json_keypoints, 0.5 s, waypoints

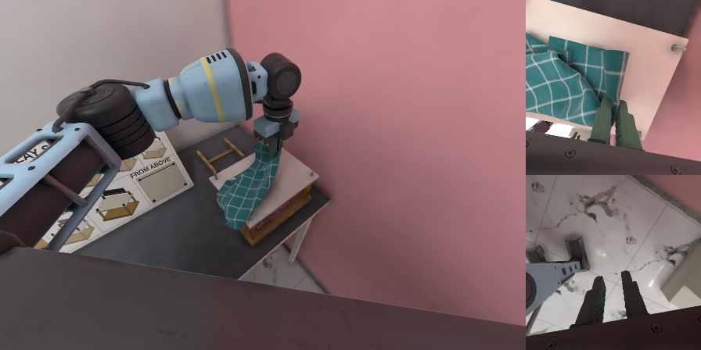R 65 -316 502, 0 -1 -100, -1 -100 1, 22. L 541 30 1017, -1 -2 -100, 74 -67 0, 8. Base. Head 8 50. Camera 146 11 1387, 64 9 -77, 14 -99 0
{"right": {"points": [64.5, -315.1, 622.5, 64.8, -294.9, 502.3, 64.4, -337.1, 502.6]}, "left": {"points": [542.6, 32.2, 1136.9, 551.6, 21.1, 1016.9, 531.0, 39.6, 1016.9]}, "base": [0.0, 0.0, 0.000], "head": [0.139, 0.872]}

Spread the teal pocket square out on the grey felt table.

{"right": {"points": [64.1, -315.1, 622.4, 64.4, -294.9, 502.3, 63.9, -337.1, 502.6]}, "left": {"points": [491.7, 83.3, 1228.0, 498.1, 73.3, 1108.0, 482.3, 91.5, 1108.1]}, "base": [-0.1, 0.1, 0.000], "head": [0.139, 0.870]}
